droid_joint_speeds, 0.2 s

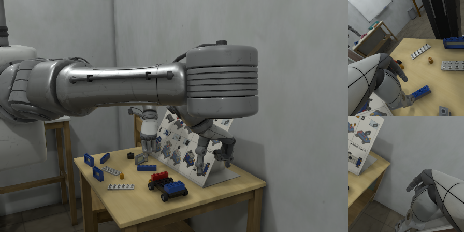R joints 65 85 -68 128 -125 63 -101, 522 -286 195, 2 9 -100, 99 -14 0, 56, tips 11 2 134, 16 100 136, 7 47 80, -11 43 71. L joints 69 53 -78 91 122 -66 -84, 582 178 67, 0 -1 -100, 55 83 -1, 22, tips 14 -24 134, 16 -77 136, 7 -48 79, -11 -43 71. Torso joints 709. Base. Camera -83 -928 566, 57 78 -25, 81 -59 0

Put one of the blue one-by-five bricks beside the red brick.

[0.00, 0.00, 0.00, 0.00, 0.00, 0.00, 0.00, 0.47, 0.000, 0.000, 0.000, 0.000, 0.000, 0.000, 0.000, 0.000, 0.000, 0.000, 0.000, 0.000, -0.08, -0.06, 0.01, -0.15, -0.04, -0.12, -0.25, 0.79, 0.000, 0.000, 0.000, 0.000, 0.000, 0.000, 0.000, 0.005, 0.002, 0.000, 0.000, 0.000, 0.001, 0.000, 0.000, 0.00]
